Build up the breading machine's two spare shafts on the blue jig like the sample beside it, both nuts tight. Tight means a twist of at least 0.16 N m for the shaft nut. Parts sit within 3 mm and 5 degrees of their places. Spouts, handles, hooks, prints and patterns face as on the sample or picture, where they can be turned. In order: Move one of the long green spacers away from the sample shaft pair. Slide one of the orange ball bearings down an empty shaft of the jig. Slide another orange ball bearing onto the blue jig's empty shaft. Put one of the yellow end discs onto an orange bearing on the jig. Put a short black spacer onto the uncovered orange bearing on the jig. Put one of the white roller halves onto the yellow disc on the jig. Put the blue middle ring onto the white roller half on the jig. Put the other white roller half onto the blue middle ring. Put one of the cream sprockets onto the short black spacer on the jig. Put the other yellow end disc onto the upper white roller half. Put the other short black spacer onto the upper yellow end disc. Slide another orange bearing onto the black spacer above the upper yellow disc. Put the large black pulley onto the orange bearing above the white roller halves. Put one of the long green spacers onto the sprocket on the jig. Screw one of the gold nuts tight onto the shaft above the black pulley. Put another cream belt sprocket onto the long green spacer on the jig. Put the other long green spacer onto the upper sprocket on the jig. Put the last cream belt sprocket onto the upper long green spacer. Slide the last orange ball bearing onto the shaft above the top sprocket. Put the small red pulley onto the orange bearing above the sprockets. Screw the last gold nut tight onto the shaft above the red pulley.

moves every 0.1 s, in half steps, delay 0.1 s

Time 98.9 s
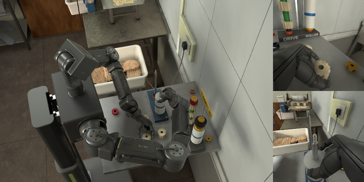C555 R517830472441578522535500594032t513509604i513569605m505538553r491536547l481535543e523783368 L497867434499569428400500501037t513495605i513426606m505463563r492466555l482467550e446819533

R496498500t500504500i500496500 L498500499t500492500i500506500
Rt500499500i500501500 Lt500489500i500510500
R498496499t500499500i500501500 Lt500490500i500510500
R514490493501500498500t500499500i500502500 L498500499t500499500i500502500m500500499
R530486484500498496500t500498500i500502500 L498498499t501494499i501506499m500500498r500500499l501500499
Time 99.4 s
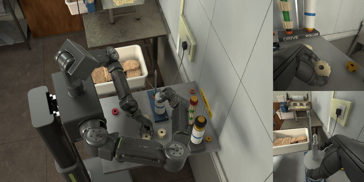C555 R518830472441578522535500594035t513507604i513571605m505538553r491536547l481535543e523783368 L497867434499569428400500501026t513487605i513434606m505463563r492466555l482467550e446819533

R541492467497494490500t500495500i500505500m500500501r500499501l500500501 L497482501t501488498i501512498m500500497r500500497l501500498
R544502451493490484500t500493500i500506500m500499505r501498503l500500502 L497464507t501485497i501514497m500500497
R533512431491486475500t500495500i500505500m500500505r500499505l500499503 L495438522500502500500t501484497i502516497m500500497l500500498e509452532
R521520416489482468500m500500505l501498505 L493418538501504498500i502516497m500500497r500500498l500500498e504430547
